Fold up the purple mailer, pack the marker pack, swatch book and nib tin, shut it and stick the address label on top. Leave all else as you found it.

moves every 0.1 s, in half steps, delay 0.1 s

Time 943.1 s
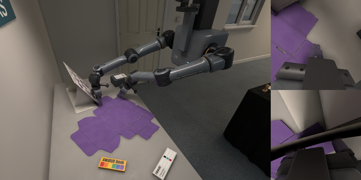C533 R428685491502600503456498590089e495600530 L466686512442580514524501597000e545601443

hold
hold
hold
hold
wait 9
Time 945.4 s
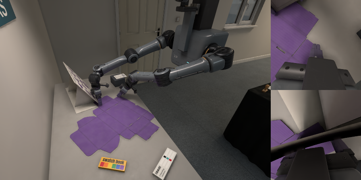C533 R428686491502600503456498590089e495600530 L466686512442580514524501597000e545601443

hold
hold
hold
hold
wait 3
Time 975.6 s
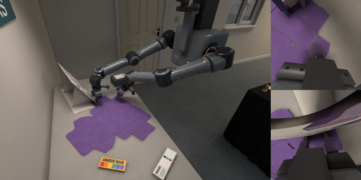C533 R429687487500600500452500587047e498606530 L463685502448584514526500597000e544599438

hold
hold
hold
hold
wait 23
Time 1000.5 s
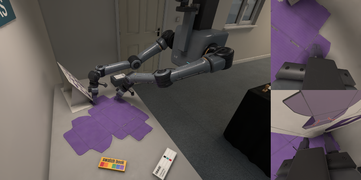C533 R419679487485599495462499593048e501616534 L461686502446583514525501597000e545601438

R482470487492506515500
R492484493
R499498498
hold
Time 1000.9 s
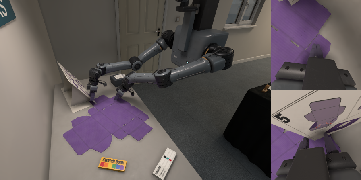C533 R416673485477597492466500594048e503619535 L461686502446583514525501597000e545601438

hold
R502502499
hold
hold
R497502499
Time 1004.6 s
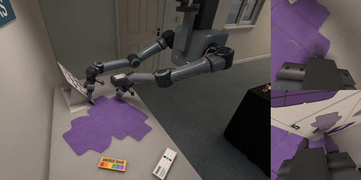C533 R412669483476597493467498594050e500612533 L461686501445582513525501597000e545601438

hold
hold
hold
hold
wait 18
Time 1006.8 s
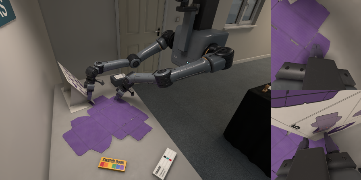C533 R412669483476597493467499594050e500612532 L461686502445582513525501597000e545601438

hold
hold
hold
hold
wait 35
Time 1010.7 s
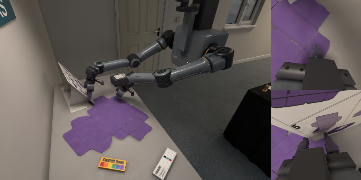C533 R411669483476597493467499594050e500612532 L460686502445582513525501597000e545601438

hold
hold
hold
hold
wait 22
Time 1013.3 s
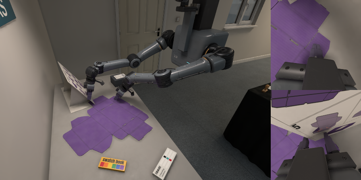C533 R411669483476597492467499594050e500612533 L460686502445582513525501597000e545601438

hold
hold
hold
hold
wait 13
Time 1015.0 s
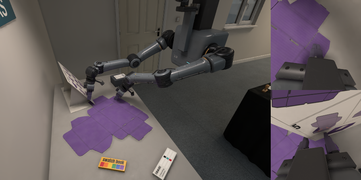C533 R411669483476597492466499594050e500612533 L460686502445582513525501597000e545601438

hold
hold
hold
hold
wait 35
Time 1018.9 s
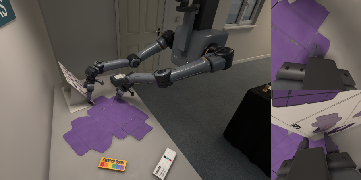C533 R411669483476597492466499594050e500612533 L460686502445583513525501597000e545601438

hold
hold
hold
hold
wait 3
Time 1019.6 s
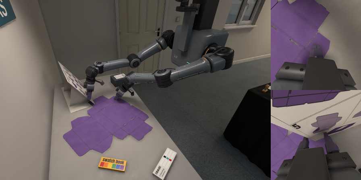C533 R411669483476597492466499594050e500612533 L460686502445583513525501597000e545601438

hold
hold
hold
hold
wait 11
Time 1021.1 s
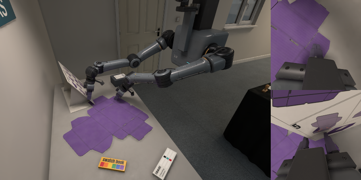C533 R411669483476597492467499594050e500612533 L460686502445583513525501597000e545601438

hold
hold
hold
hold
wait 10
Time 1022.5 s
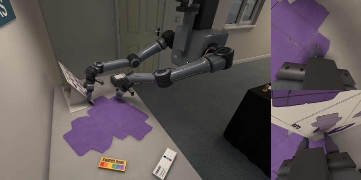C533 R411669483476597492467499594050e500612533 L460686502445583513525501597000e545601438

hold
hold
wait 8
R505504504498510501500
R506498503498518501500
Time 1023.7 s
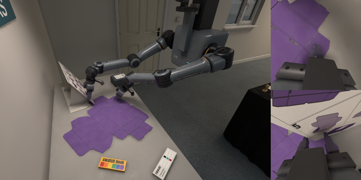C533 R411669483476597492467500594050e500612533 L460686502445583513525501597000e545601438

R496482497497514511500
R485466490493506522500
R480458488493500526500
R479456486493500526500
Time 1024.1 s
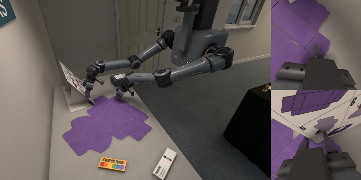C533 R408663481465593491476500597048e501616534 L461686502446583514525501597000e545601438

R481460485495500521500
R486468487496500514500
R496484493498500508500
R504500500
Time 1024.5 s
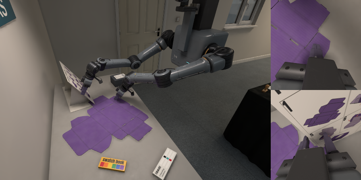C533 R403654478452587488475500597047e501617537 L461686502446583514525501597000e545601438

hold
hold
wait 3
R504504500
hold
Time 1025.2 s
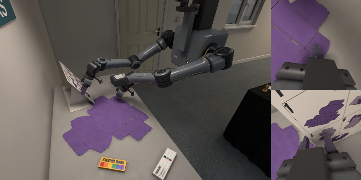C533 R403654478451587488475500597047e501617537 L461686502446583514525501597000e545601438

hold
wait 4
R507506501
R505508502
R504510500
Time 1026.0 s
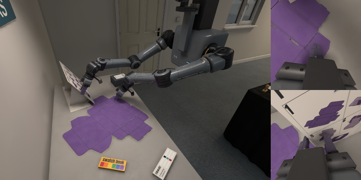C533 R403654478451587488475500597047e501616537 L461686502446583513525501597000e545601438

R497510499
R492508498499498498500
R489506497
R489506497
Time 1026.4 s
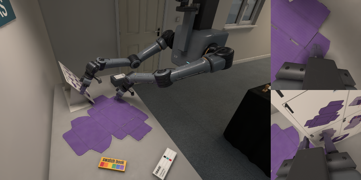C533 R401653478452587488475500597048e500615536 L461686502445583513525501597000e545601438

R489506497
R489506497
R489506497
R489506497
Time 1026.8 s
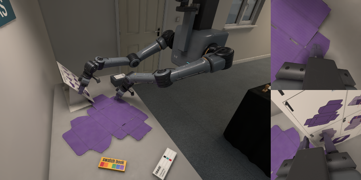C533 R399651476452587488475499597048e499612534 L460686502445583513525501597000e545601438

R489504497
R492506498
hold
R496508500
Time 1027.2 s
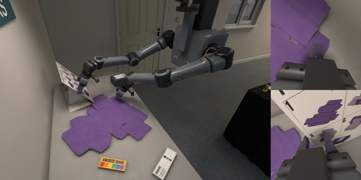C533 R398651476452587488475500597048e498609533 L460686501445582513525501597000e545601438

hold
hold
hold
hold
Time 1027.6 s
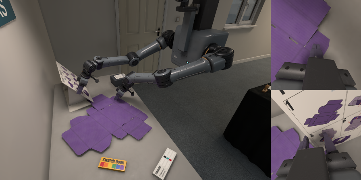C533 R398651476452587488475500597048e498608532 L461686501445583513525501597000e545601438

hold
hold
hold
hold
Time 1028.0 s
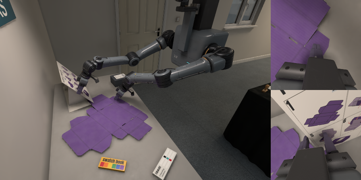C533 R397651476452587488475500597047e498608532 L461686501445583513525501597000e545601438

R500506500
hold
hold
hold
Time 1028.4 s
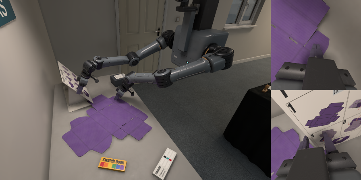C533 R397651476452587488475500597047e498608532 L461686501445583513525501597000e545601438

hold
hold
hold
hold
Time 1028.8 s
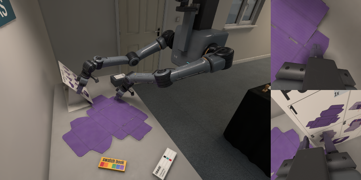C533 R397651476452587488475500597047e498608533 L461686501446583513525501597000e545601438

hold
hold
hold
hold
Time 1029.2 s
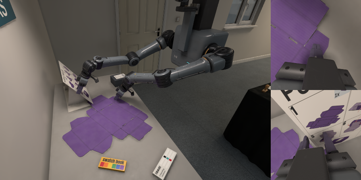C533 R397651476452587488475500597048e497608532 L461686501445583513525501597000e545601438

hold
hold
hold
hold
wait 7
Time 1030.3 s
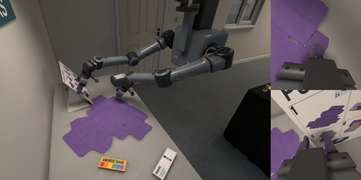C533 R397651476452587488475500597047e497608532 L460686501445583513525501597000e545601438

hold
hold
hold
hold
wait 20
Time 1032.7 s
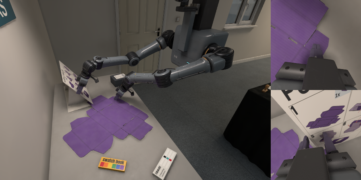C533 R397651475452587487475500597047e498608532 L460686501445583513525501597000e545601438

hold
hold
hold
hold
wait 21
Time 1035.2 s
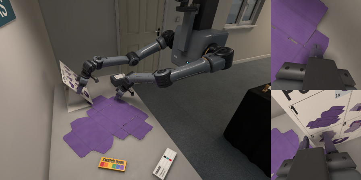C533 R397651476452587487475500597047e498608532 L460686501445583513525501597000e545601438

hold
hold
hold
hold
hold
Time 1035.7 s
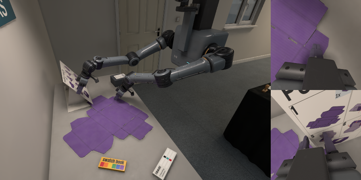C533 R397651476452587488475500597047e498608532 L460686501445583513525501597000e545601438

hold
hold
hold
hold
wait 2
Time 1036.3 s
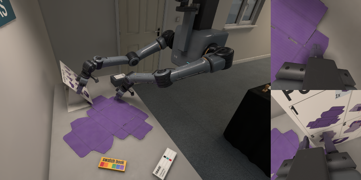C533 R397651476452587488475500597048e498608532 L460686501445583513525501597000e545601438

hold
hold
hold
hold
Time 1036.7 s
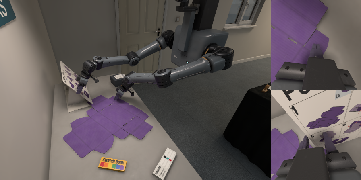C533 R397651476452587488475500597048e497608532 L460686501445583513525501597000e545601438

hold
hold
hold
hold
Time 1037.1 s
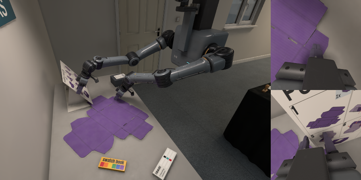C533 R397651476452587487475500597048e497608532 L460686501445583513525501597000e545601438

hold
hold
hold
hold
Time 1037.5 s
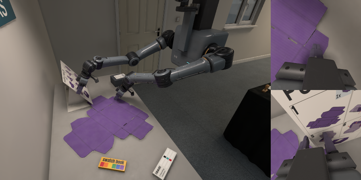C533 R397651476452587487475500597048e497608532 L460686501445583513525501597000e545601438

hold
hold
hold
hold
